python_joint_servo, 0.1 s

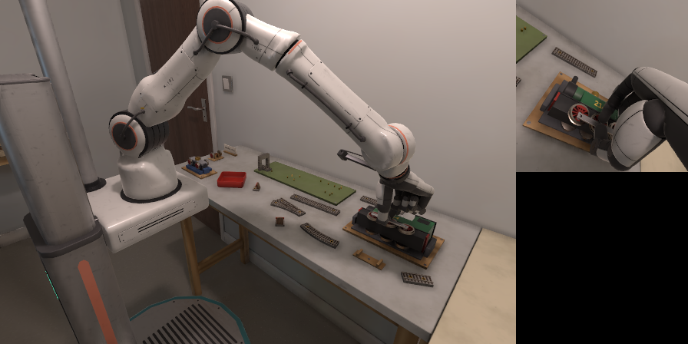R joints 63 42 87 41 45 -105, 475 -543 929, 1 0 -100, 99 -15 1, 0, tips 24 52 155, 26 77 157, 10 64 89, -14 61 80, -31 60 72. Torso joints 595. Camera -232 -722 1376, 65 63 -42, 69 -72 -2
arm.servo_j([1.099, 0.739, 1.523, 0.709, 0.786, -1.833])
arm.gripper.move(0.000)
arm.move_thumb(0.024, 0.052, 0.155)
arm.move_index(0.026, 0.077, 0.157)
arm.move_middle(0.010, 0.064, 0.089)
arm.move_ring(-0.014, 0.061, 0.080)
arm.move_little(-0.031, 0.060, 0.072)
torso.move(0.595)

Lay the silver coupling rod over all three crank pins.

arm.servo_j([1.098, 0.745, 1.521, 0.714, 0.782, -1.837])
arm.move_thumb(0.025, 0.065, 0.149)
arm.move_index(0.028, 0.066, 0.151)
